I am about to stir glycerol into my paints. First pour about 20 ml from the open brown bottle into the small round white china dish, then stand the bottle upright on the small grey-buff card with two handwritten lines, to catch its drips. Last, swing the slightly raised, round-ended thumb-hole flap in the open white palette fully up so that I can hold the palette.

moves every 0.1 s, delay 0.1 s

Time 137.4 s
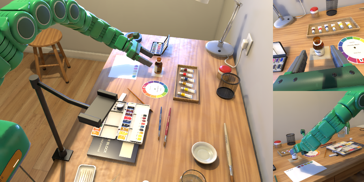C541 R520660497586550489488500401070e432582463

hold
hold
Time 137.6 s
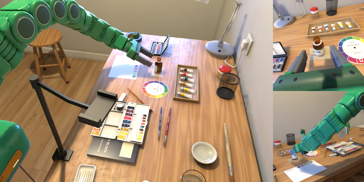C541 R520660497586550489488500401070e432582463

hold
hold
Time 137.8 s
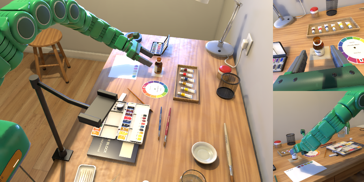C541 R520660497586550489488500401070e432582463

hold
hold
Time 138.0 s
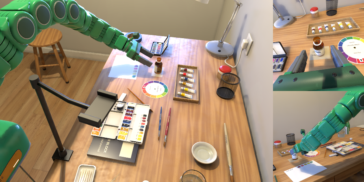C541 R520660497586550489488500401070e432582463

hold
hold
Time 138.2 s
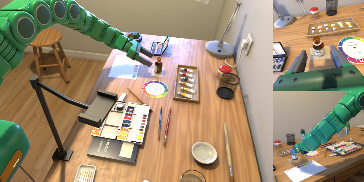C541 R520660497586550489488500401070e432582463

hold
hold
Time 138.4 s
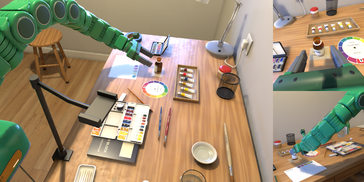C541 R520660497586550489488500401070e432582463

hold
hold
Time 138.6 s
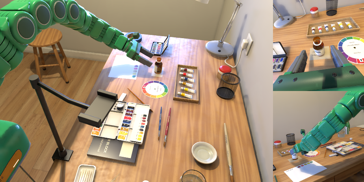C541 R520660497586550489488500401070e432582463

hold
hold
